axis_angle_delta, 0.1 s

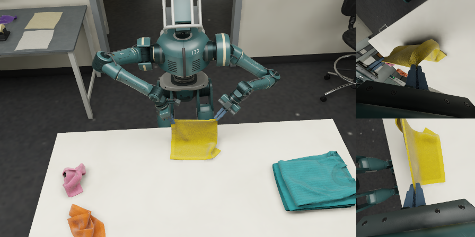R 384 -76 960, 0 34 -94, 100 0 0, 3. L 382 158 968, 27 -66 -70, 61 68 -40, 3. Base. Camera 1670 -32 2281, -70 -1 -71, 3 100 -4

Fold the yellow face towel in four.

right position: -0.2 -0.1 1.0; rotation: 0.08 -0.05 1.00 0.1; gripper: 0.0
left position: -0.3 0.0 1.0; rotation: 0.58 -0.09 0.81 0.2; gripper: 0.1
